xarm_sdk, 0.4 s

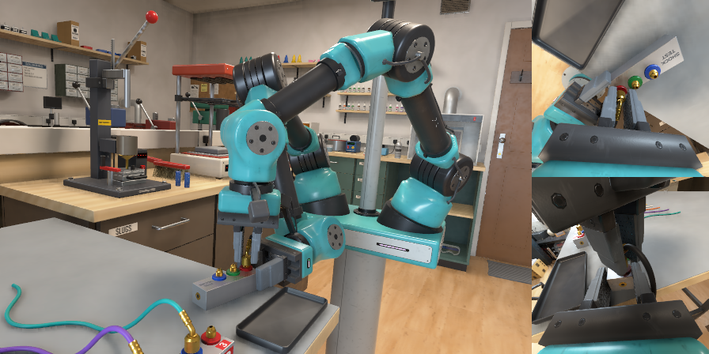R 694 -10 23, 96 -24 -12, -25 -97 0, 35. L 704 -18 59, 1 0 -100, 47 -88 1, 15. Camera 1176 273 268, -86 -48 -15, -50 87 6
right.set_servo_cartesian([693.7, -9.8, 22.5, 179.8, -83.1, -14.1])
right.set_gripper_position(314)
left.set_servo_cartesian([703.6, -18.5, 58.8, 179.6, -0.4, 27.9])
left.set_gripper_position(136)

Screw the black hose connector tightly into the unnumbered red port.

right.set_servo_cartesian([693.9, -9.6, 22.5, 180.5, -83.1, -14.7])
right.set_gripper_position(4)
left.set_servo_cartesian([703.6, -18.4, 58.9, 179.7, -0.3, 38.9])
left.set_gripper_position(227)
